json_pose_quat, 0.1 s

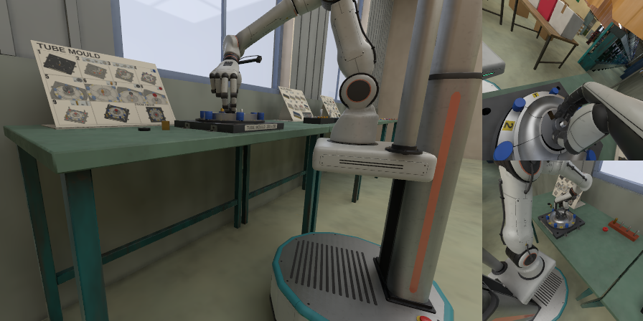R 512 78 900, 0 1 -100, -18 98 1, 25, tips 22 41 177, 36 86 178, 9 89 178, -14 61 79, -31 59 72. Base. Camera 161 920 888, 33 -92 -21, -94 -34 3
{"arm": {"position": [0.512, 0.078, 0.900], "rotation": [0.001, 0.091, -0.996, -0.003], "gripper": 0.025, "thumb": [0.022, 0.041, 0.177], "index": [0.036, 0.086, 0.178], "middle": [0.009, 0.089, 0.178], "ring": [-0.014, 0.061, 0.079], "little": [-0.031, 0.059, 0.072]}, "base": [0.000, 0.000, 0.000]}

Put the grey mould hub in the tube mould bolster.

{"arm": {"position": [0.513, 0.078, 0.898], "rotation": [0.000, 0.091, -0.996, -0.002], "gripper": 0.010, "thumb": [0.023, 0.059, 0.172], "index": [0.033, 0.077, 0.175], "middle": [0.009, 0.081, 0.175], "little": [-0.030, 0.059, 0.073]}}
